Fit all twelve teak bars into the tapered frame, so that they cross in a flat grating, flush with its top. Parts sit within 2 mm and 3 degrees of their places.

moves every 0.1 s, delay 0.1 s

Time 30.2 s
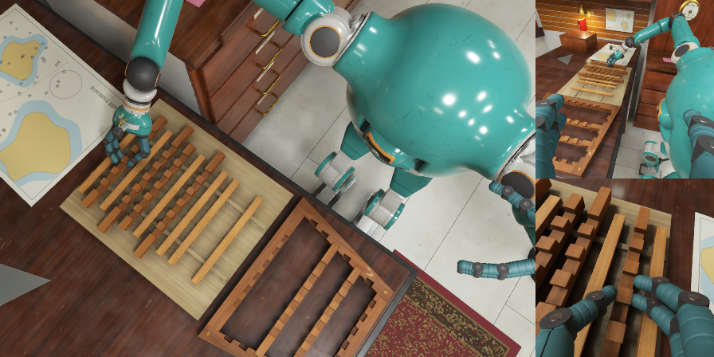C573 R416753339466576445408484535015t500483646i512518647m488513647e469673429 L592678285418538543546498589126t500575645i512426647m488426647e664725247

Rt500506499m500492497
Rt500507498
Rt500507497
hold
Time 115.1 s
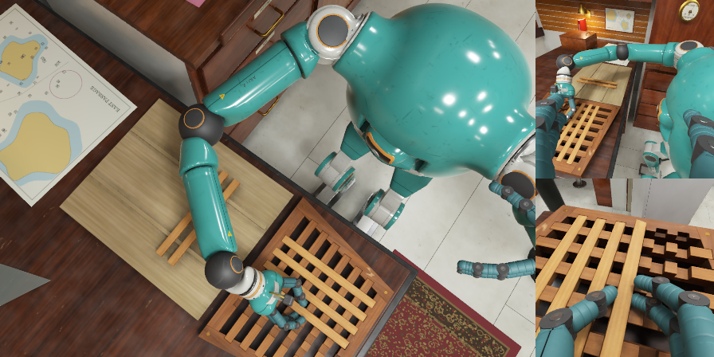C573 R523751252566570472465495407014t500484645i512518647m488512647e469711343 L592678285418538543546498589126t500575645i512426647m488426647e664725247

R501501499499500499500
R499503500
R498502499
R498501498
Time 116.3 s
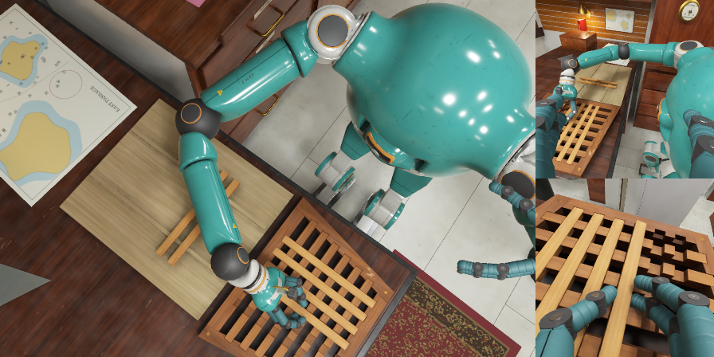C573 R523752252561570464465482408015t500483645i512518647m488512647e467711346 L592678285418538543546498589126t500575645i512426647m488426647e664725247

hold
Rt500501500m500499500
Rm500499500
R500497500t500499500i500501500m500501500
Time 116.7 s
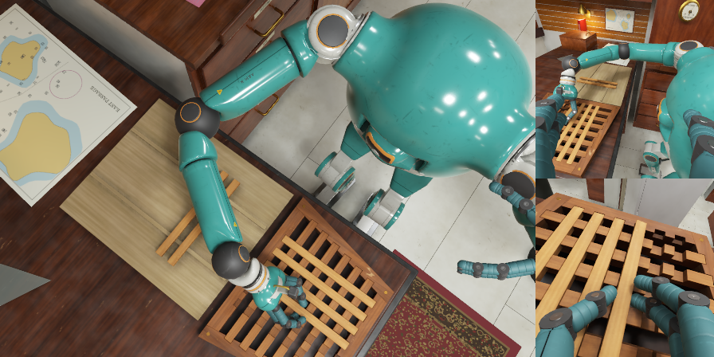C573 R523752252561570463465482408016t500482646i512518647m488512647e467711346 L592678285418538543546498589126t500575645i512426647m488426647e664725247

R500495500t500498500i500503500m500502500
R500495500i500501500
Ri500499500
Rm500504500
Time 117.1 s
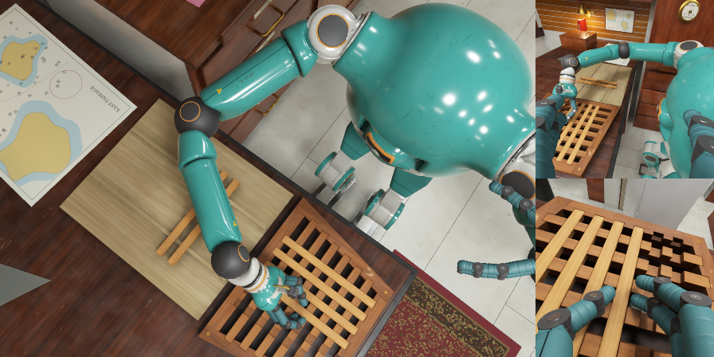C573 R523750252561570463466482408019t500481646i512519647m488514647e466710346 L592678285418538543546498589126t500575645i512426647m488426647e664725247

Rm500504499
R500499501
R497493503500501500500
R492487507500503500500
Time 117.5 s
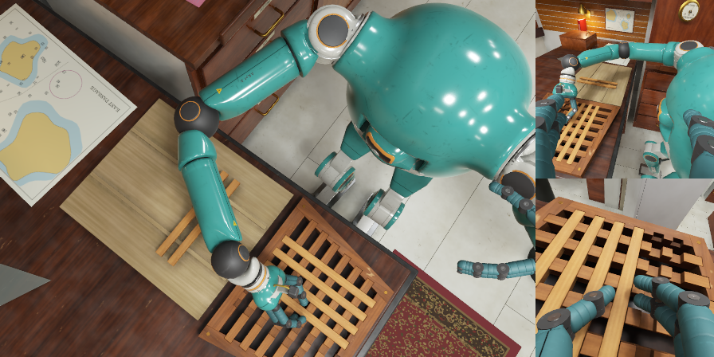C573 R522748253561570463464482408020t500481646i512518647m488518646e466710347 L592678285418538543546498589126t500575645i512426647m488426647e664725247

R484486514500507500500
R479489521501511500500
R477493523501515500500
R478496521501517500500e485484535
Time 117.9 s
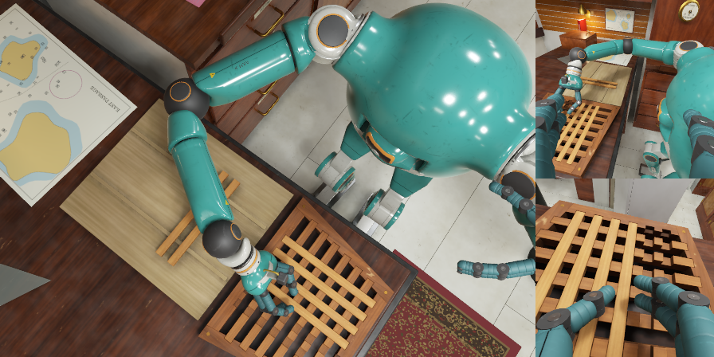C573 R514744260554571455451482415020t500481646i512518647m488518646e459705359 L592678285418538543546498589126t500575645i512426647m488426647e664725247

R479498521501518500500
R480498521501518500500
R480499521501518500500
R479499520502518500500
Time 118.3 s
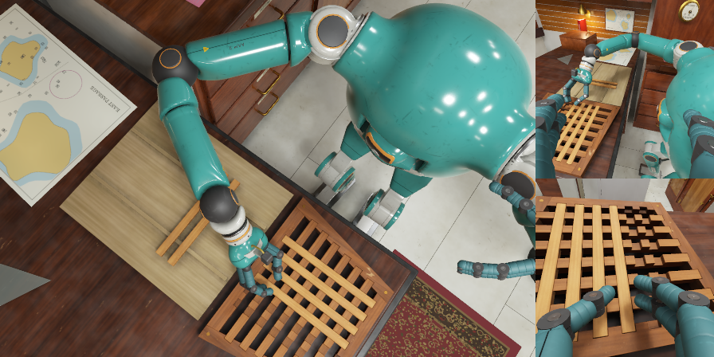C573 R504744269539572442430483431020t500481646i512518647m488518646e455699373 L592678285418538543546498589126t500575645i512426647m488426647e664725247

R479499520502518500500
R480500520501519500500
R480500520501519500500
R480500520501518500500
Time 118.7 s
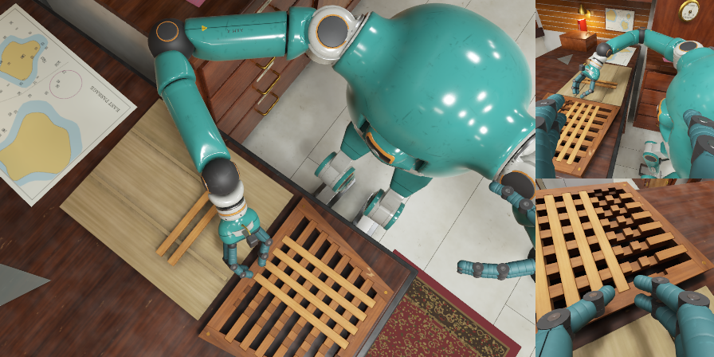C573 R494743277522573435413484453020t500481646i512518647m488518646e454694385 L592678285418538543546498589126t500575645i512426647m488426647e664725247

R479500519502518501500
R479500519502518501500
R480500520501519500500
R480501520501519500500e502493517
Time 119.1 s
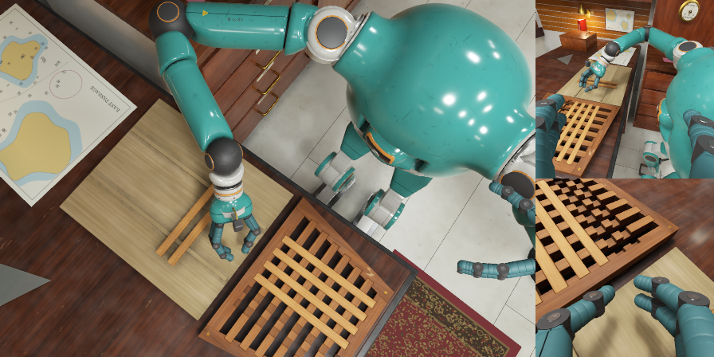C573 R485744285503574433404484478020t500481646i512518647m488518646e454692394 L592678285418538543546498589126t500575645i512426647m488426647e664725247

R479501519501518500500
R479501519502518500500
R479502519502519501500
R480502519501519501500
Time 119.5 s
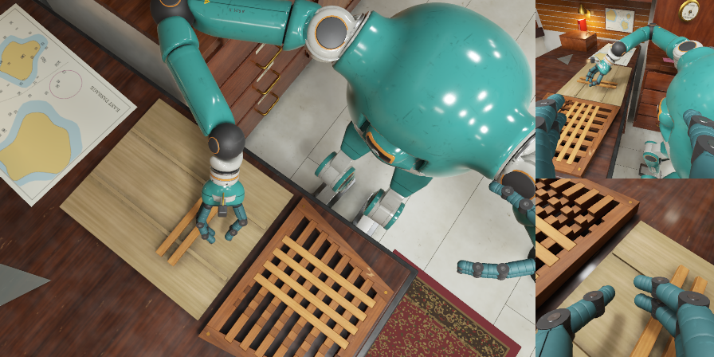C573 R475744294484575436402483505020t500481646i512518647m488518646e455690400 L592678285418538543546498589126t500575645i512426647m488426647e664725247

R479503519501518501500
R478503519502517500500
R477506520501515500500
R477509521501512501500
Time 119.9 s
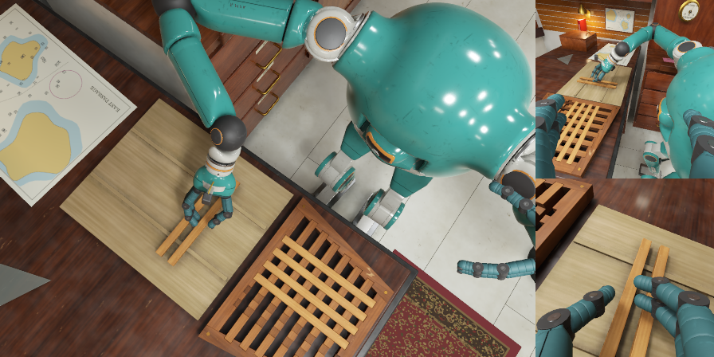C573 R463746303467575443407483532020t500481646i512518647m488518646e455689404 L592678285418538543546498589126t500575645i512426647m488426647e664725247

R483512517501507501500
R489512510
R495508504
hold
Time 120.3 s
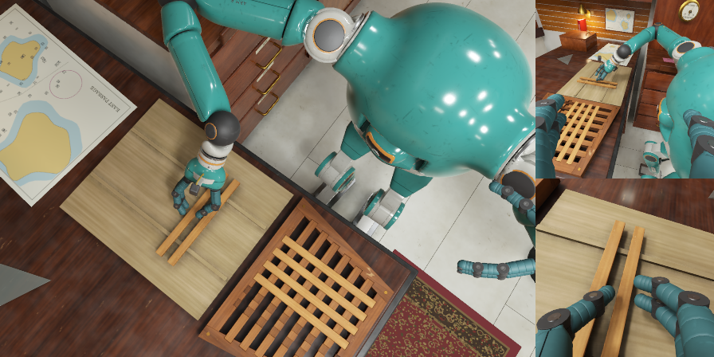C573 R459750307464576445408482536020t500481646i512518647m488518646e456689408 L592678285418538543546498589126t500575645i512426647m488426647e664725247

R500500500
hold
R500501500
R500505501499500500500
R501509501
R500509502
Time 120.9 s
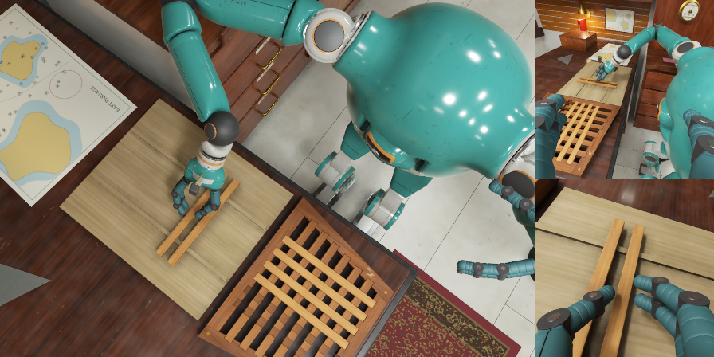C573 R459752307464575445408482536020t500481646i512518647m488518646e456690409 L592678285418538543546498589126t500575645i512426647m488426647e664725247

R498507502
R497505502
R497504502
R497503502
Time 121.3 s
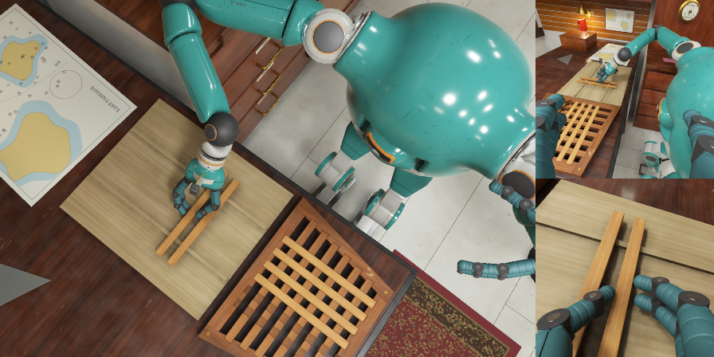C573 R458755308464575445408482536020t500480646i512518647m488518646e456690409 L592678285418538543546498589126t500575645i512426647m488426647e664725247

R498502502
hold
R500501500
hold
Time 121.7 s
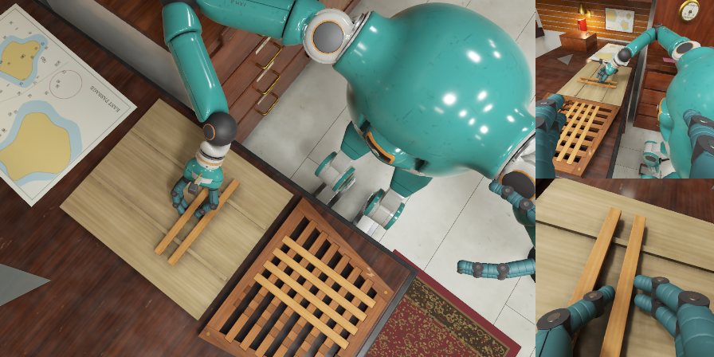C573 R457755308464575445408482536020t500480646i512518647m488518646e457690410 L592678285418538543546498589126t500575645i512426647m488426647e664725247

hold
Rt500504500m500497501
hold
Rm500496501
Rm500495499
Rm500495499
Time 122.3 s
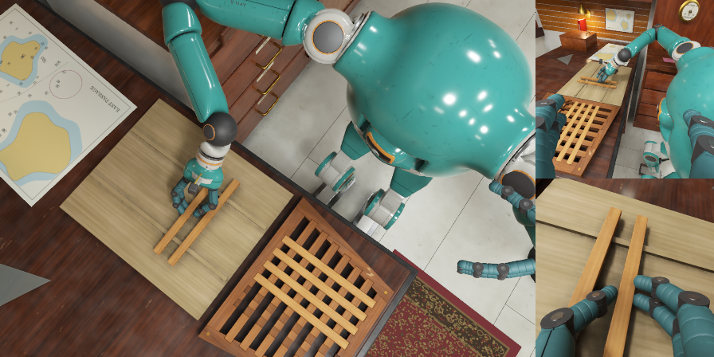C573 R457755308464575445408482536016t500484646i512518647m488515648e457690410 L592678285418538543546498589126t500575645i512426647m488426647e664725247

Rt500501499m500493498
hold
Rt500503498m500493498
Rm500493498
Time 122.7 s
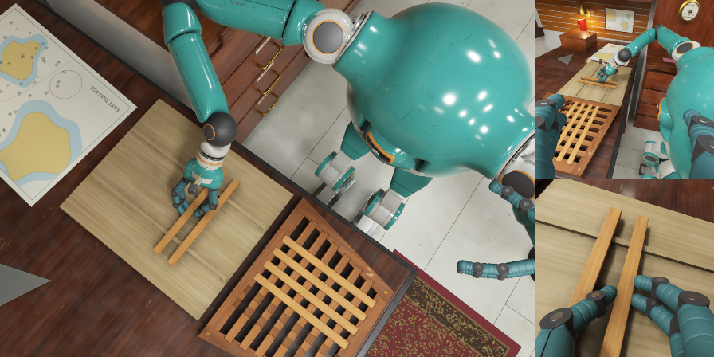C573 R458755308464575445408482536015t500483646i512518647m488513647e457690410 L592678285418538543546498589126t500575645i512426647m488426647e664725247

Rt500506497
Rt500506498
hold
R500499500
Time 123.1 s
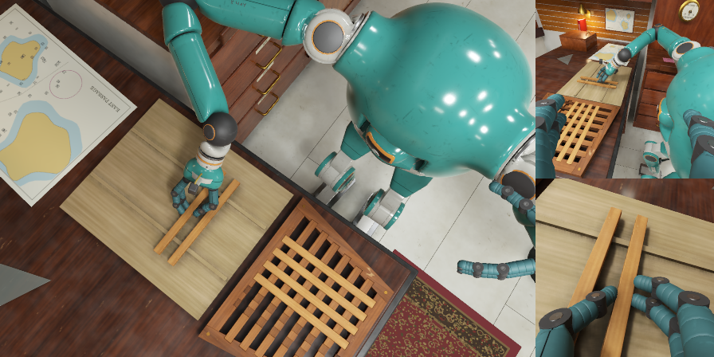C573 R458755308464575445408482536014t500484645i512518647m488513647e457690410 L592678285418538543546498589126t500575645i512426647m488426647e664725247

R500491500
R501483498
R508479490500497500500e499491494 Le500500499
R516480482500493500500
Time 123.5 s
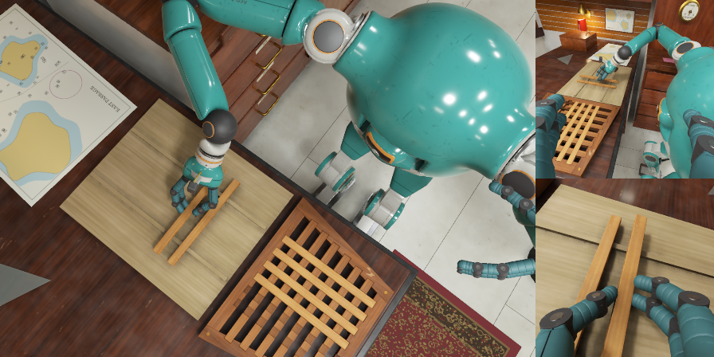C573 R459749307465575444408482534014t500484645i512518647m488513647e457688409 L592678285418538543546498589126t500575645i512426647m488426647e664725247

R521486476500488499500
R522493475500484498500
R521497476500481498500
R520498477500480499500
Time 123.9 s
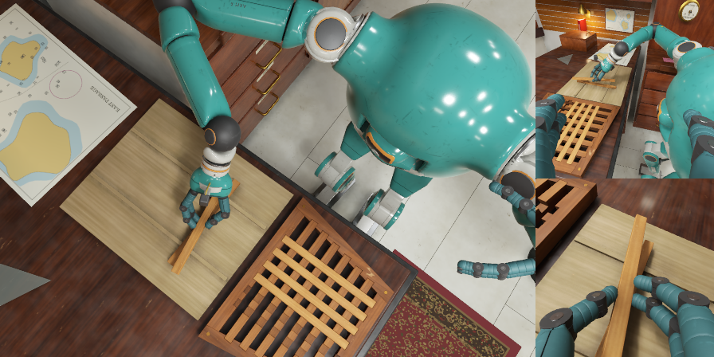C573 R470745295482576438402484509014t500484645i512518647m488513647e455689403 L592678285418538543546498589126t500575645i512426647m488426647e664725247

R520499477500481499500
R519500477501481498500
R519499477501481498500
R519499477500481498500e498502479
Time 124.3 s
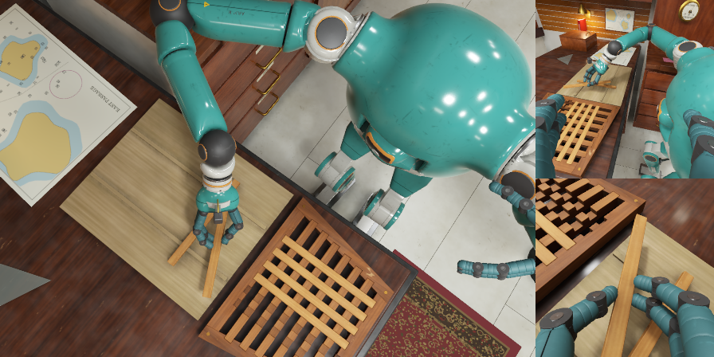C573 R479745285502577437403487480014t500484645i512518647m488513647e454691395 L592678285418538543546498589126t500575645i512426647m488426647e664725247

R520500477500481498500
R519500477500481499500
R519501476500481499500
R519500476501481499500
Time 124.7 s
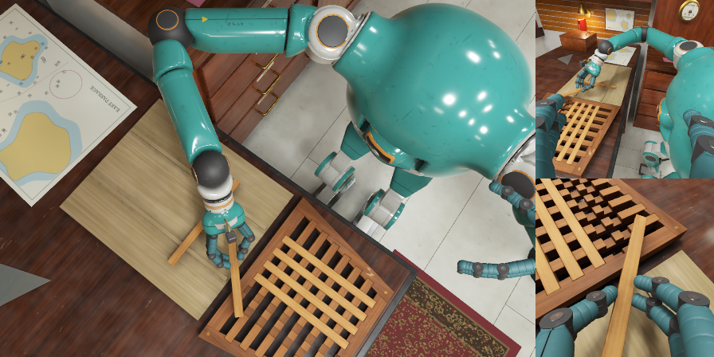C573 R489745275522577441412489453014t500484645i512518647m488513647e454694384 L592678285418538543546498589126t500575645i512426647m488426647e664725247

R520500476501481499500
R520500476500481498500
R519501477500481498500
R519501477500481499500
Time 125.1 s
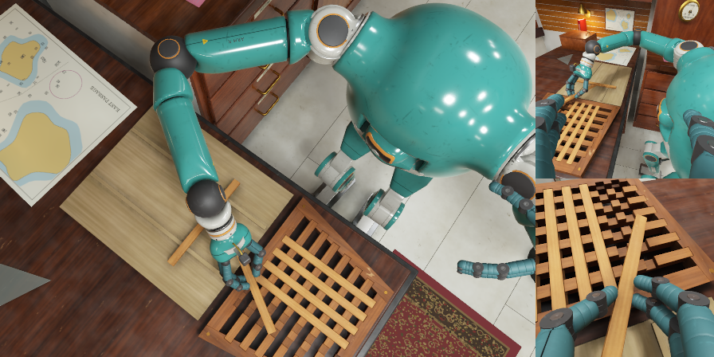C573 R497745267538577449427492433014t500484645i512518647m488513647e456699370 L592678285418538543546498589126t500575645i512426647m488426647e664725247

R520501476500481499500
R520502475501481499500
R520502475501482499500
R521502475500482499500
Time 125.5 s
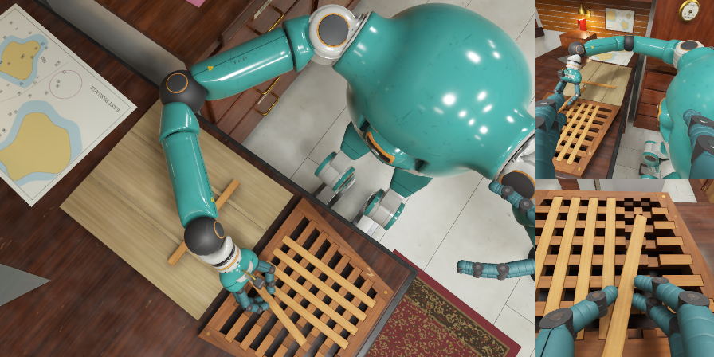C573 R508746256554577465451494413014t500484645i512518647m488513647e462704353 L592678285418538543546498589126t500575645i512426647m488426647e664725247

R522504474500485499500
R523505473500488500500
R519507479500493500500
R512508486e513501482
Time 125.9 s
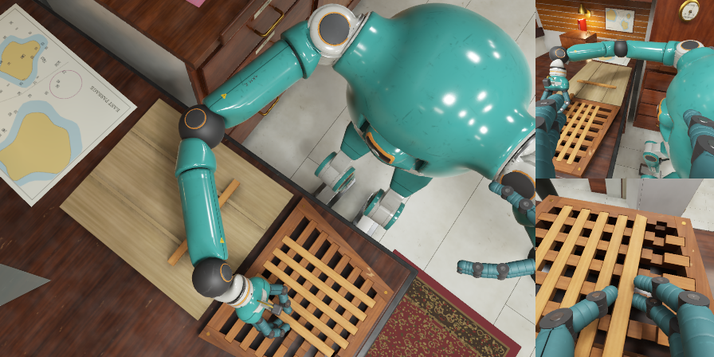C573 R516748247559576474465495406014t500484645i512518647m488513647e472707337 L592678285418538543546498589126t500575645i512426647m488426647e664725247

R505505493e505498493
hold
hold
hold
R501502501502501501500
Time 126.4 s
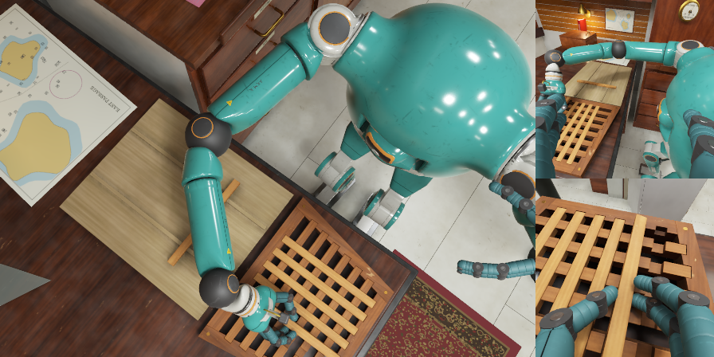C573 R518749245559576473465495407014t500484645i512518647m488513647e474706335 L592678285418538543546498589126t500575645i512426647m488426647e664725247

R501504501504502501500
R501504501503502501500
R500503500
R501502500
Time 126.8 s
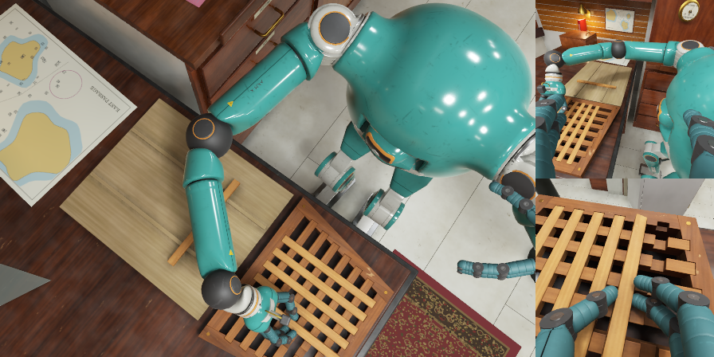C573 R518751245557578475463498407014t500484645i512518647m488513647e474706335 L592678285418538543546498589126t500575645i512426647m488426647e664725247

R502501499
R501501499500500499500
R500502499
R499502499
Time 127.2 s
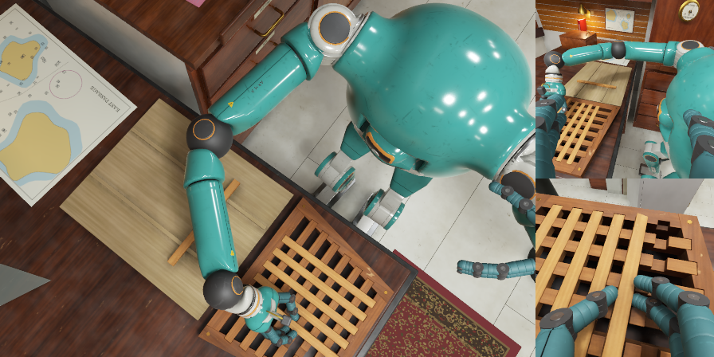C573 R518751245558578475463498407014t500484645i512518647m488513647e474706335 L592678285418538543546498589126t500575645i512426647m488426647e664725247

hold
R499500499499500500500
R499500499498500501500
R500501500496500503500
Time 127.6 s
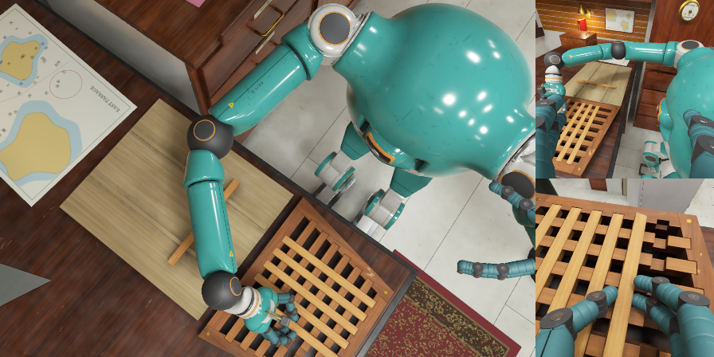C573 R518751245558577474463497407014t500484645i512518647m488513647e474707335 L592678285418538543546498589126t500575645i512426647m488426647e664725247

R501501501494500504500
R501501502494500504500
R501501502495500504500
R501500501497500503500
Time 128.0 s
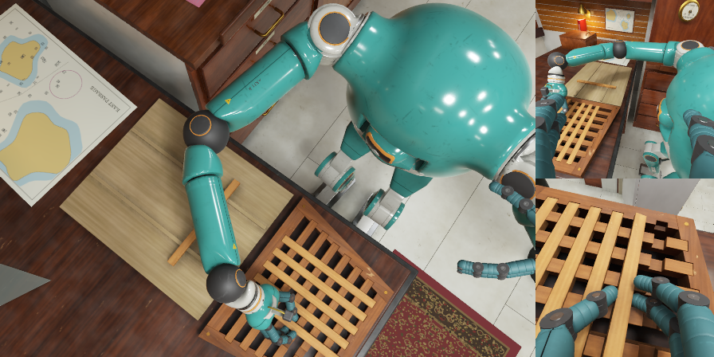C573 R518752245553578467463487408014t500484645i512518647m488513647e471706338 L592678285418538543546498589126t500575645i512426647m488426647e664725247

hold
R500500500
hold
R500500500
R500497500
R500494500
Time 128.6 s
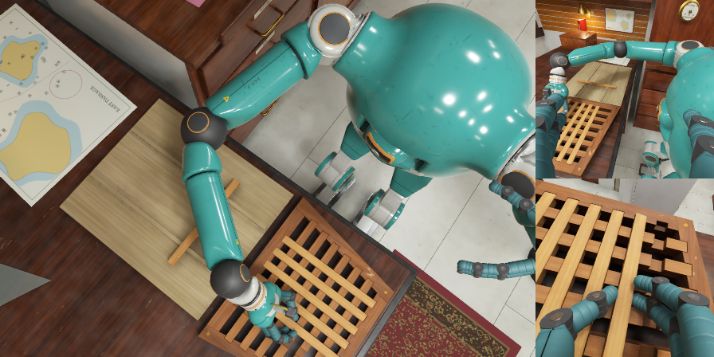C573 R518752245552579467463485408014t500484645i512518647m488513647e471706338 L592678285418538543546498589126t500575645i512426647m488426647e664725247

R500493500
R500494500500500499500
R499496500501500498500
R498498501503500497500
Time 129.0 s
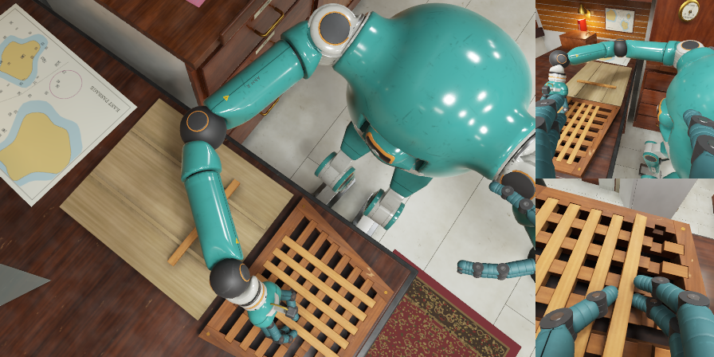C573 R518749245553578467463486408014t500484645i512518647m488513647e471705338 L592678285418538543546498589126t500575645i512426647m488426647e664725247

R499500501502500497500
hold
R500500500
hold
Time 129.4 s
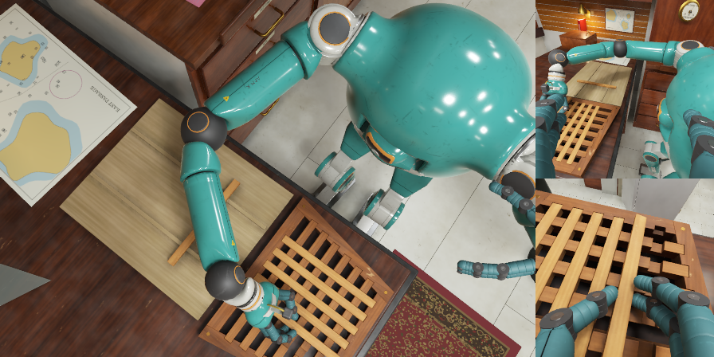C573 R518749246555577469463489408014t500484645i512518647m488513647e471706338 L592678285418538543546498589126t500575645i512426647m488426647e664725247

hold
hold
R500502501
R500505501499500499500
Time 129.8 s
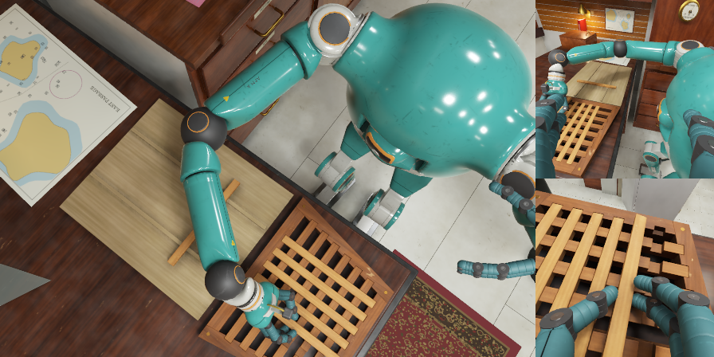C573 R518749246555577469463489408014t500484645i512518647m488513647e471706338 L592678285418538543546498589126t500575645i512426647m488426647e664725247

R500506500
R500504500
R501501499
R502501499
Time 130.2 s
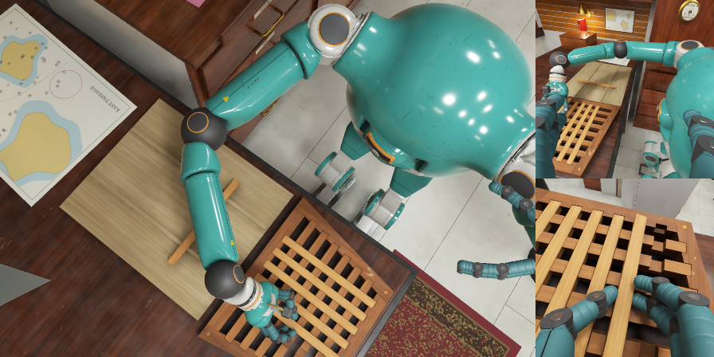C573 R518751246556576468463489408014t500484645i512518647m488513647e471707339 L592678285418538543546498589126t500575645i512426647m488426647e664725247

R501501499500500499500
R500502500
R499502500499500499500
R498501499
